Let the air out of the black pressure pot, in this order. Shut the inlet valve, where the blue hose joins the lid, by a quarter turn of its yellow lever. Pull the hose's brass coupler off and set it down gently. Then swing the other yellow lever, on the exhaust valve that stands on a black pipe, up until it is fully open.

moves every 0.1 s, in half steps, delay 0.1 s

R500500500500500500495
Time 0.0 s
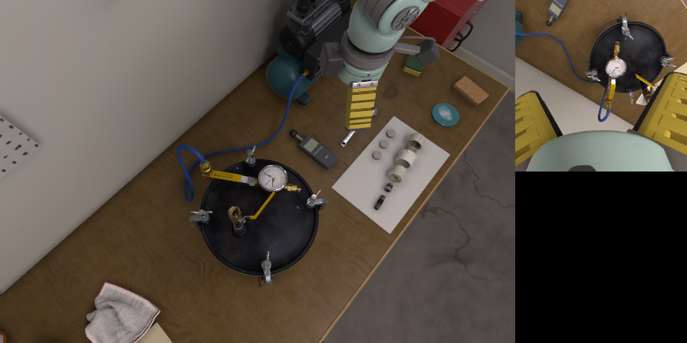C569 R540614328499600500509500400087e578568342

R493494500499490502500
R484486498498476506489
R475480497499466512500e495500494
R475480497498464513485e498504493
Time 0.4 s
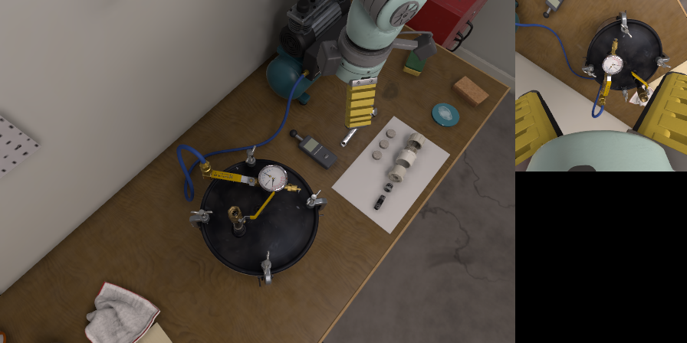C569 R538613328496600499519500402084e578568342

R474478498498464516500
R477480498498462516492
R476480495499462519500
R477482498499464519492
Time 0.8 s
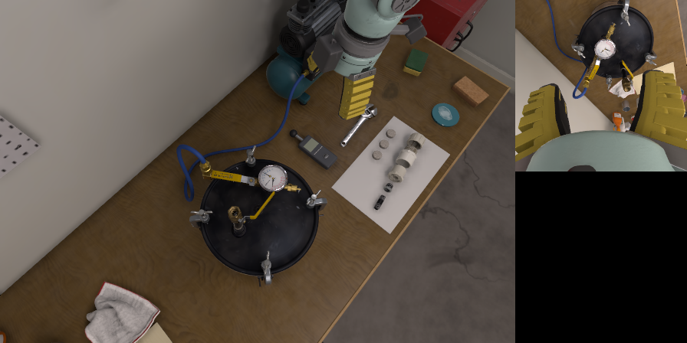C569 R533608327486599495544502410067e578567341

R477482498499466519500
R477482498501466518492
R480482497503464520500
R480482497503464520492
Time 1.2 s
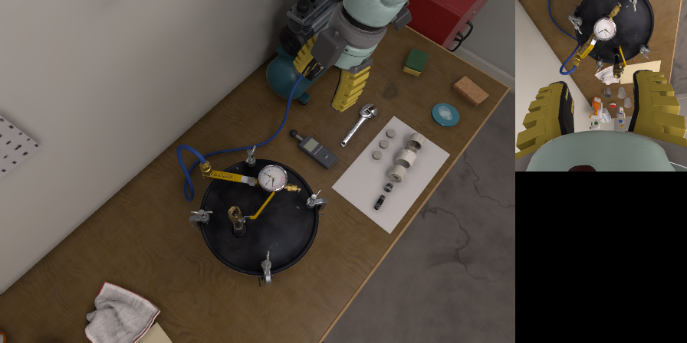C569 R529605327475596491564509424057e579567341

R478482496505466521500
R477482498506466519492
R480482497509466519500
R478482499509466519492
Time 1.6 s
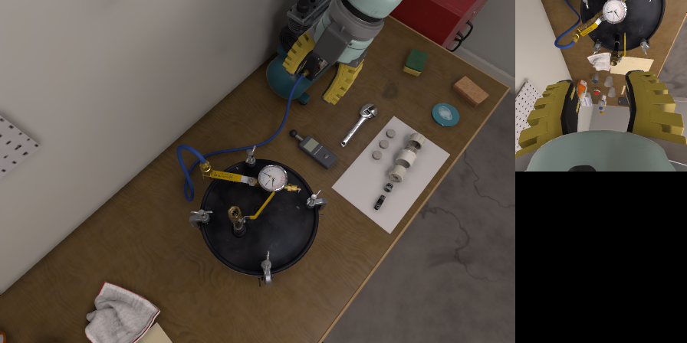C569 R524601326465593487579521442046e580566341

R477482498509466519500
R477482498511468518495
R478482496514468518500
R480482497514466518500
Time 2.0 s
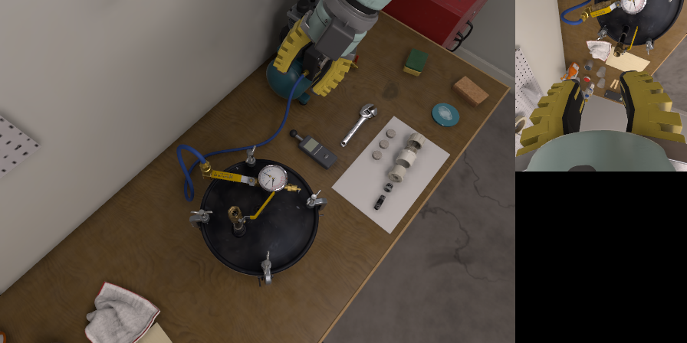C569 R520597326457589485586536464039e580565341

R477482498514466515500
R477480498515468516500
R477480498517468515500
R480482497519468514500
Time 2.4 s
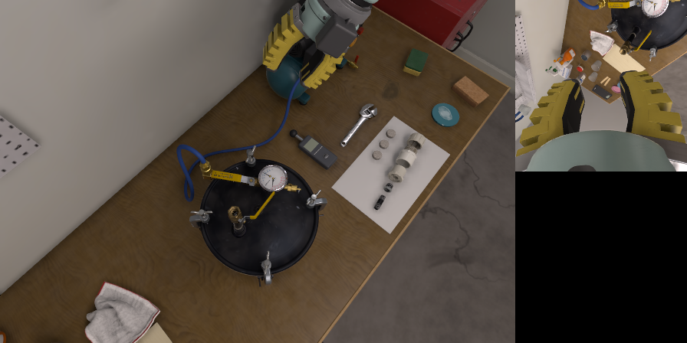C569 R515593325450585483587548489039e578565341

R477482498521468513500
R478482496522468511500
R480482497521468508500
R480482497521468508500
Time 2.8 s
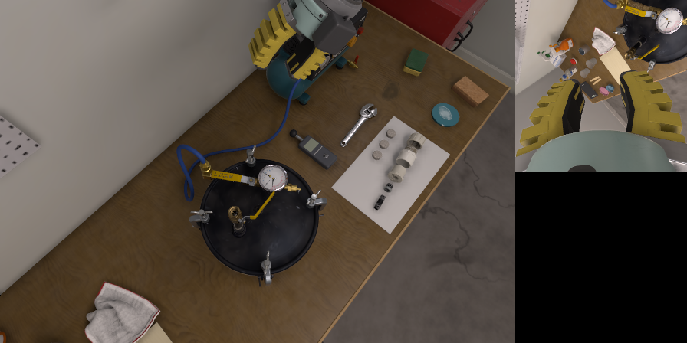C569 R511590324447584484582555516039e575563342

R477480498521468508500e467506498
R477480498524468508500
R477478498524470508500
R478480496524470505500
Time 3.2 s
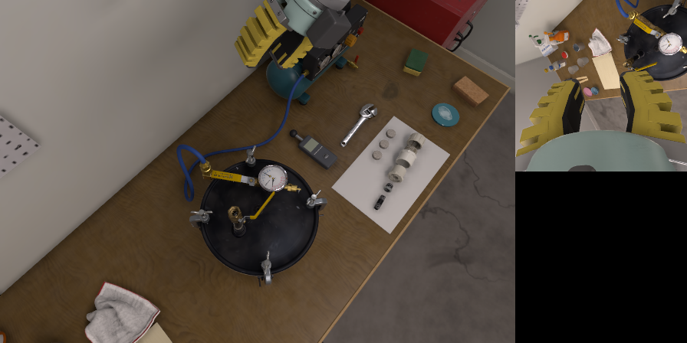C569 R506586324446583486573554543039e569563342

R478484499524470505500
R478482499525468503500
R478480499525468503500
R477480498523468502500
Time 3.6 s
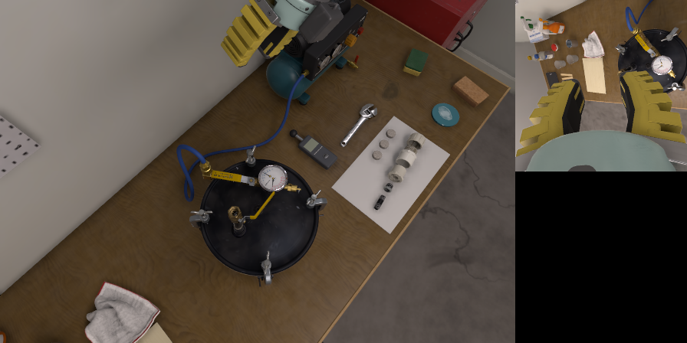C569 R502582324447584489559546566039e563559344

R478480496523468502500
R477478498523470502500
R477480498525470503500
R476478500524468505500
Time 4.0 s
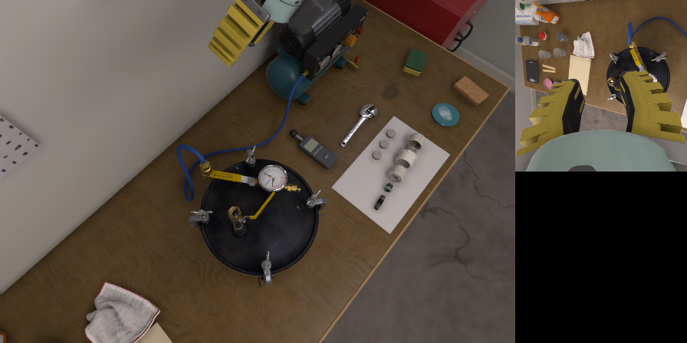C569 R497578323447585492542534584039e556553346

R475480497521468505500
R475478497520468507500
R482484497514476505500
R491492499
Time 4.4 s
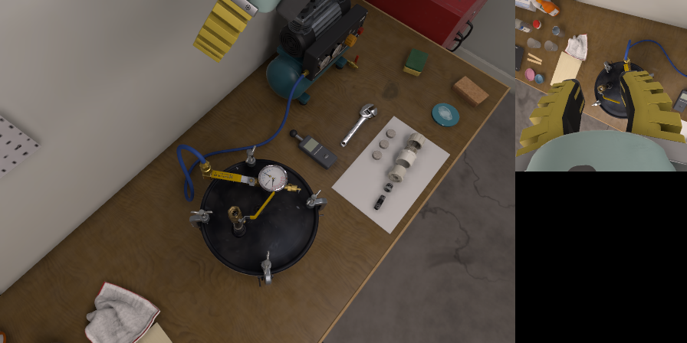C569 R492574323445583494521521595039e550547349

R498500499
hold
hold
hold
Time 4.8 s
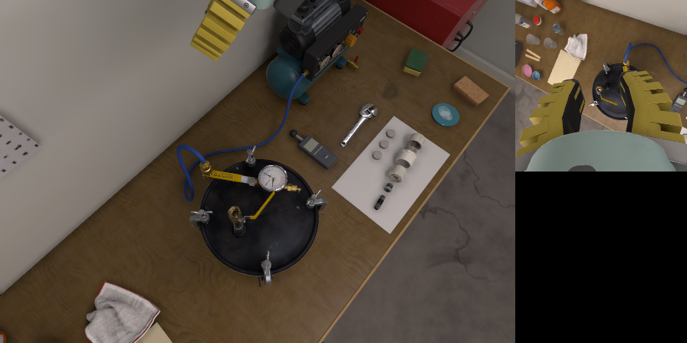C569 R492573322445583493519520596039e549545350

R500504500
R500510500
R502518501e502520497
R500526500e502528497
R500534500e500534497
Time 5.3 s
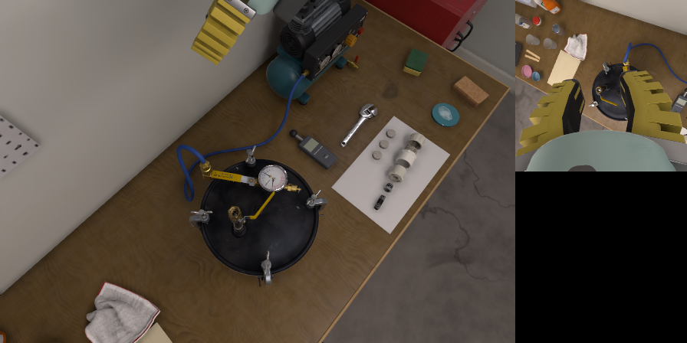C569 R492576323445583493519520596039e550547350

R500538500e500536500
R502546501e502544501
R500548500e500546500
R500546500e500544500
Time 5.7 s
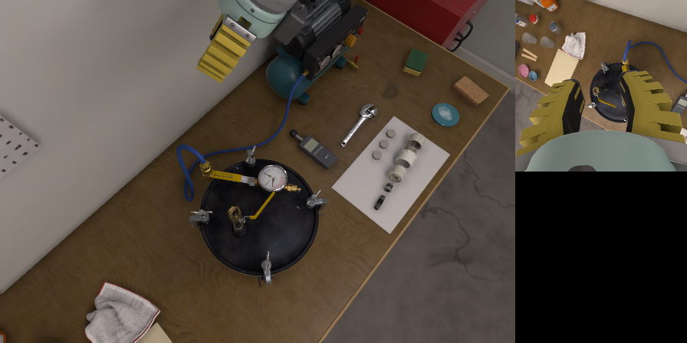C569 R492584323445584493519520596039e550555350

R500540500e500540500
R500538500e500538500
R500536500e500538500
R501538498e498538499
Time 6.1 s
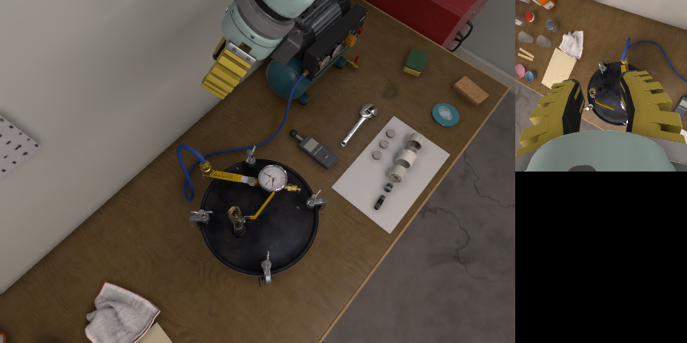C569 R492593323445583493519520596039e550563350

R500538500e498538499
R500536500e498536499
R500536500e500536500
R500536500e500536500
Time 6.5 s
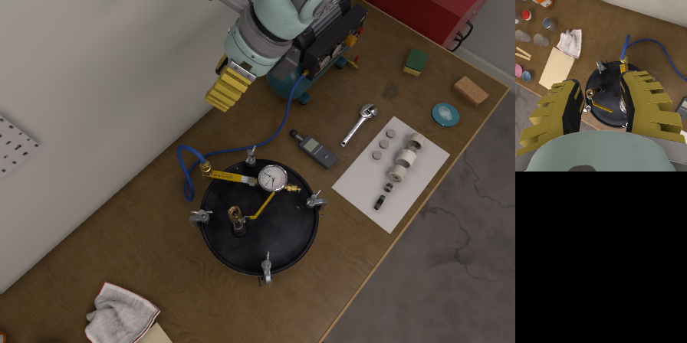C569 R492600323445583493519520596039e550571350

R500536500e500536500
R500534500e498536499
R500536500e498538499
R500542500e500542500
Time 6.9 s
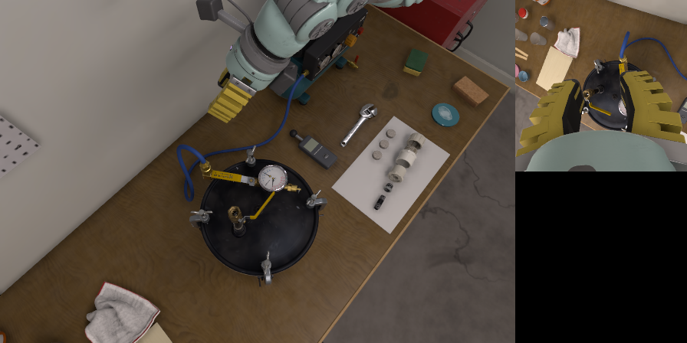C569 R492607323445583493519520596039e550579350

R500546500e502544501
R500544500e500542500
R500538500e500538500
R500534500e500536500
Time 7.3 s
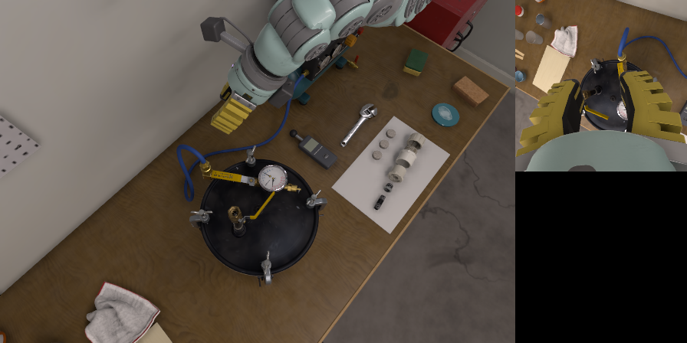C569 R492616323445583493519520596039e550587350

R500536500e500538500
R500540500e500540500
R500540500e500538500
R499536502e497536500
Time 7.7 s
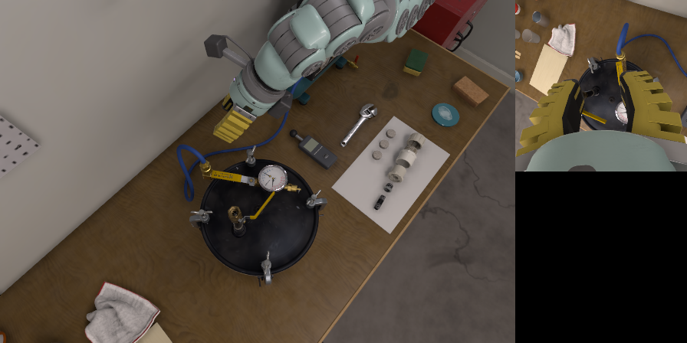C569 R492624323445583493519520596039e550595350

R500540500e500540500
R501540498e500540500
R500544500e500542500
R499538502e500540500
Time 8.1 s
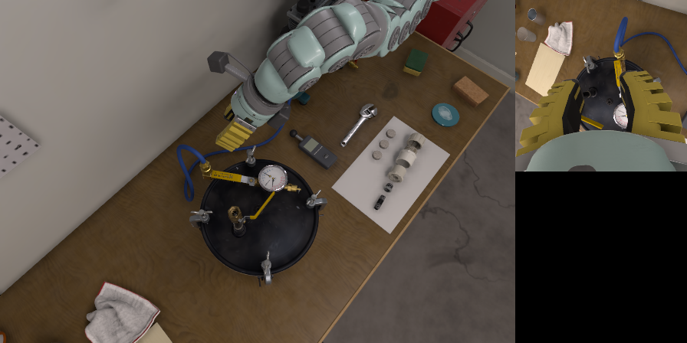C569 R492632322445583493519520596039e550603350

R500540500e500538500
R501534498e500536500
R500540500e500540500
R500540500e500540500
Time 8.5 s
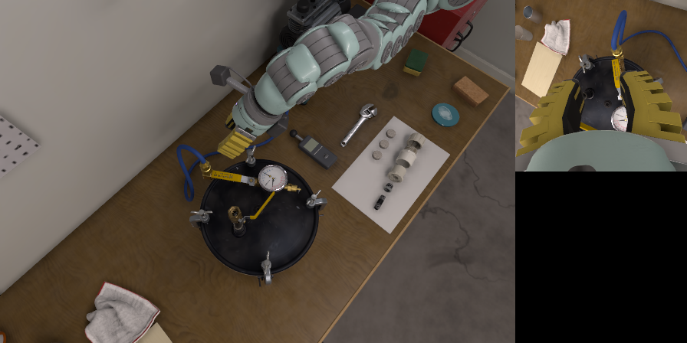C569 R492640322445583493519520596039e550610350

R500540500e500538500
R500536500e500536500
R499534502e500536500
R500536500e500536500
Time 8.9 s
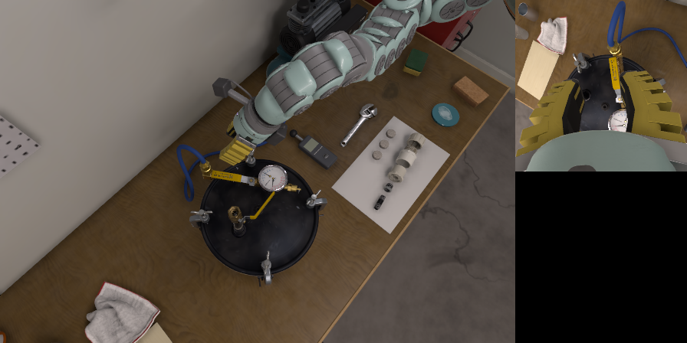C569 R492648323445583493519520596039e550618350

R501536498e500536500
R500540500e500538500
R500534500e498534499
R500530500e500532500
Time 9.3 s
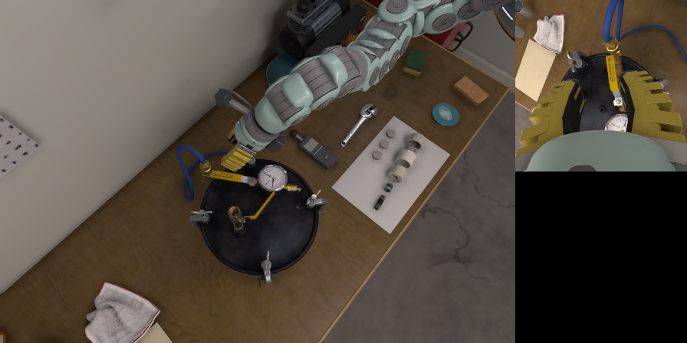C569 R492655323445584493519520596039e550626350

R500536500e500538500
R500542500e500542500
R500542500e500542500
R500538500e500540500
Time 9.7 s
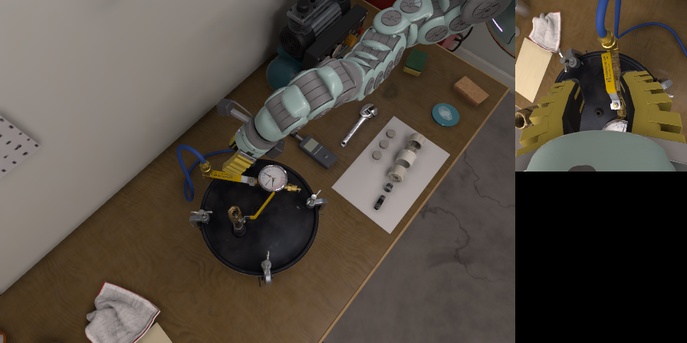C569 R492662323445583493519520596039e550633350

R500536500e500538500
R500530500e497532500
R500522500e498524499
R500516500e500516500
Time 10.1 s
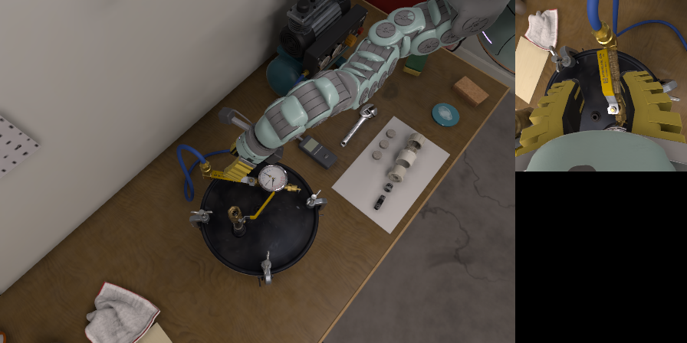C569 R492669323445583493519520596039e550641350

R500508500
hold
hold
hold
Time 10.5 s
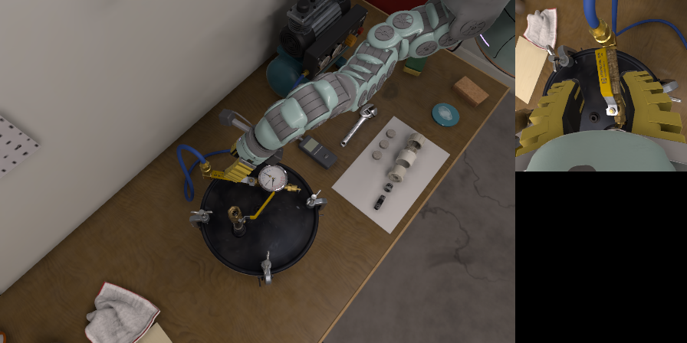C569 R492670323445583493519520596039e550643350

hold
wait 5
R494516498503500500500
R486532495507500498500
R481544491510498497500
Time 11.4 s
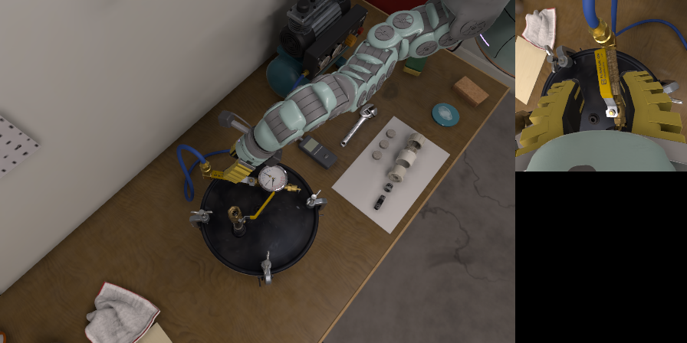C569 R491673322446584495519519596039e549643350

R477544491508498499500
R478546493
R475542497503500500493
R480534497
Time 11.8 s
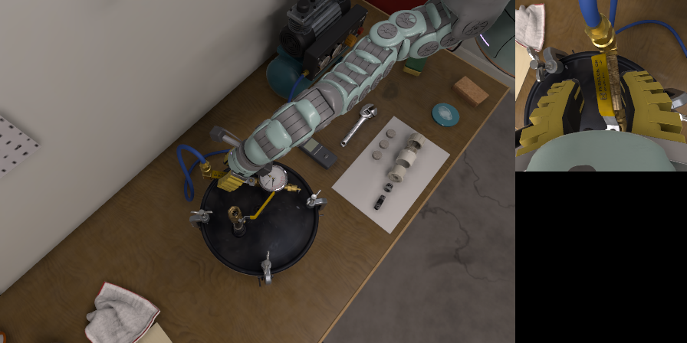C569 R487682321447585499519513597039e545643349

R482522497
R491514499
hold
hold
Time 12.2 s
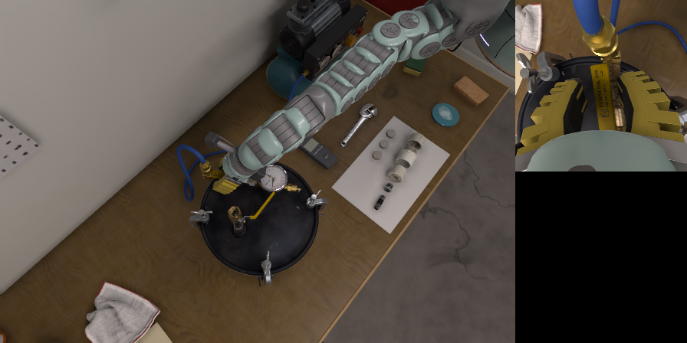C569 R484686321447585499519513597033e543642348

hold
hold
hold
hold
R500500500500500500477
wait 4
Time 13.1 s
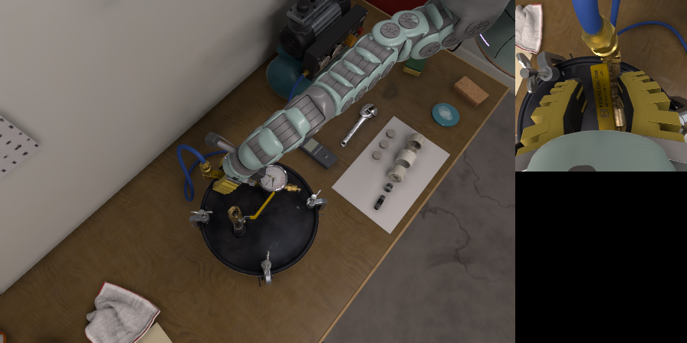C569 R484686321447585499519513597032e543643348

hold
hold
hold
hold
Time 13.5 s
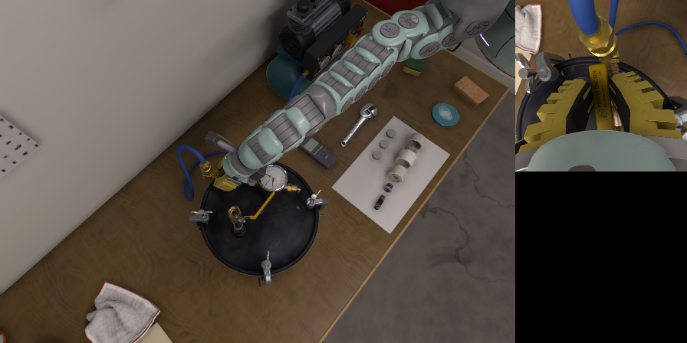C569 R484686321447585499519513597017e543643348

R500500497499500502493
hold
hold
hold
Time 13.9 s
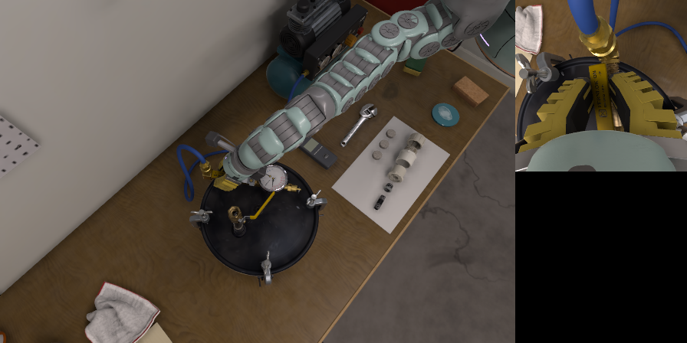C569 R484686321447585499519513597017e543643349

hold
R500500497500498500496
hold
hold
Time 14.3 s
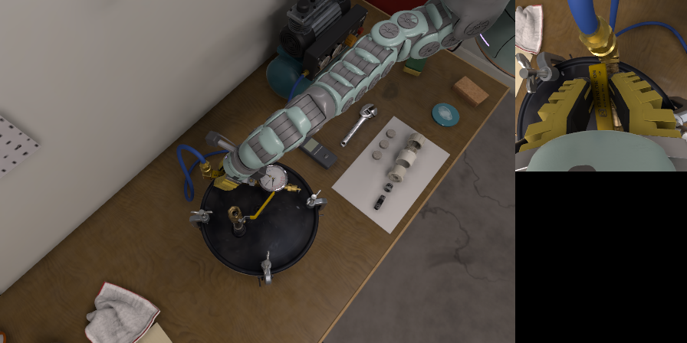C569 R484686321447585499519513597016e543643349

R500498503493510492500
R501496508485520487500
R504496515479526482500
R505494521479528482500
